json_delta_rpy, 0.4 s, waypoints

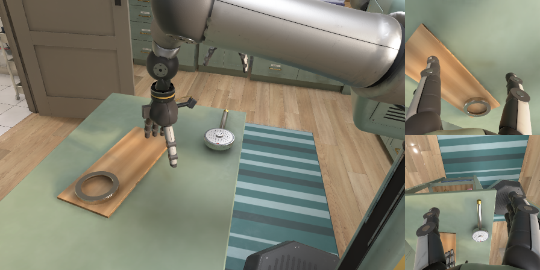R 516 -290 976, -1 0 -100, -98 -19 1, 126, tips 0 -75 145, 23 74 147, 0 74 147, -23 74 147. L 553 134 874, 0 1 -100, -74 68 1, 126, tips 0 76 145, 23 -72 149, 0 -74 146, -23 -74 147. Base. Camera 243 717 1364, 27 -78 -56, -93 -36 6

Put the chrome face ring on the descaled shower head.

{"right": {"position": {"x": 0.2, "y": 0.4, "z": -0.1}, "index": {"index_x": 0.0, "index_y": -0.1, "index_z": 0.0}}, "left": {"position": {"x": 90.5, "y": 137.1, "z": -0.1}, "rotation": {"roll": -0.1, "pitch": 0.2, "yaw": 0.3}, "thumb": {"thumb_x": 0.0, "thumb_y": 0.1, "thumb_z": -0.1}, "index": {"index_x": 0.0, "index_y": -4.9, "index_z": -3.1}, "middle": {"middle_x": 0.0, "middle_y": 0.7, "middle_z": 0.6}, "ring": {"ring_x": 0.0, "ring_y": -0.7, "ring_z": -0.4}}, "base": {"forward": -0.3, "left": 0.2, "turn_left": 0.0}}
